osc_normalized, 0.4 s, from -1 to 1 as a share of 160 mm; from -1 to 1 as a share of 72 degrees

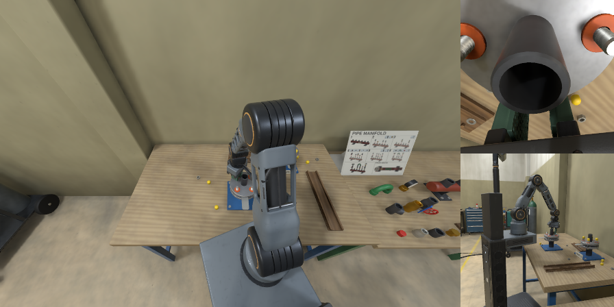R 412 -49 963, 0 1 -100, -53 85 1, 21. Base. Head -21 48. Camera 14 138 1610, 63 -24 -74, -36 -93 0

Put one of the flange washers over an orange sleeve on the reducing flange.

[0.000, 0.000, 0.000, 0.000, 0.000, 0.000, 0.29, 0.000, 0.000, 0.000, 0.000, 0.000]
